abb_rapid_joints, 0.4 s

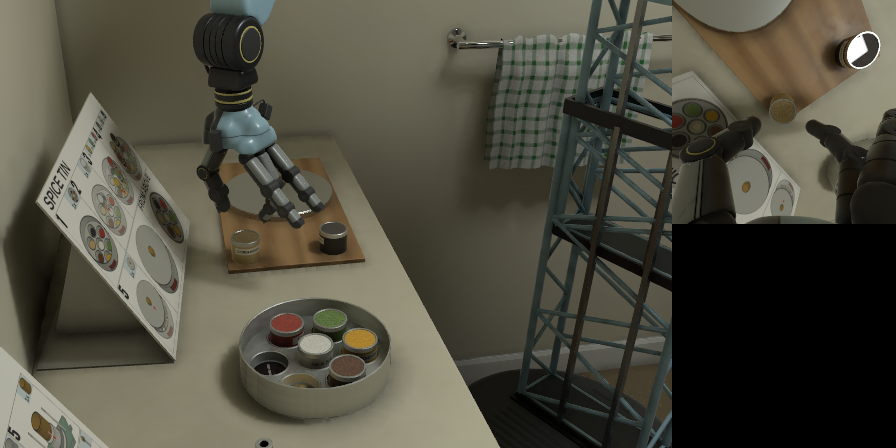R joints 59 76 39 97 -72 40 -92, 619 -309 111, -3 4 -100, -39 92 5, 60, tips 0 -43 176, 30 125 157, 0 41 178, -30 123 158. Torso joints 863. Camera 1235 704 711, -55 -69 -47, -78 62 2
MoveAbsJ [59.1,76.4,39.5,96.7,-72.4,39.8,-91.6], vmax, fine, tool0;
g_MoveTo 60.4;
Set_thumb [0.0,-43.2,176.1];
Set_index [30.3,124.7,157.0];
Set_middle [0.0,40.5,178.4];
Set_ring [-30.3,123.1,158.5];
Set_torso [862.9];

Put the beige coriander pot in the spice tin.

MoveAbsJ [58.1,79.9,37.7,94.3,-74.5,38.2,-90.8], vmax, fine, tool0;
g_MoveTo 60.1;
Set_thumb [0.0,-42.4,176.1];
Set_index [30.3,124.7,157.1];
Set_middle [0.0,39.7,178.4];
Set_ring [-30.3,125.1,156.6];
